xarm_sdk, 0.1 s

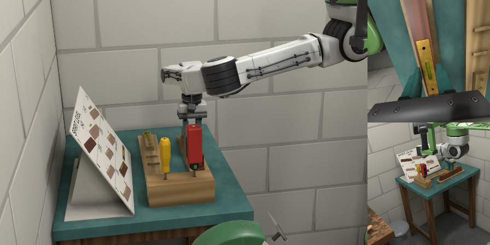R 653 -370 878, 2 0 -100, 98 -22 2, 32. Base. Camera 1261 1165 1549, -33 -88 -35, -93 36 -3
arm.set_servo_cartesian([653.0, -369.6, 877.8, 179.1, 0.0, 77.5])
arm.set_gripper_position(285)
base.move(0.0, 0.0, 0.0)

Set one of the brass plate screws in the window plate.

arm.set_servo_cartesian([653.2, -369.6, 884.4, 179.1, -0.1, 77.5])
base.move(0.2, 0.1, 0.0)
